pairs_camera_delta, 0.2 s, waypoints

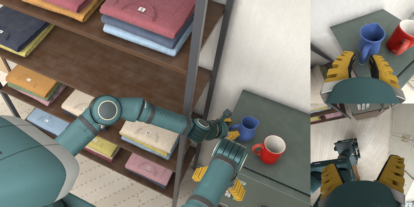R 178 238 1003, 0 58 82, 89 37 -26, 87. L 295 97 1369, 74 1 68, 40 80 -45, 35. Camera 1208, 0 -58 -82

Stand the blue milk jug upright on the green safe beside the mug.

R: position x=+0 y=+0 z=+0 | L: position x=-2 y=+0 z=-2 grip=-2
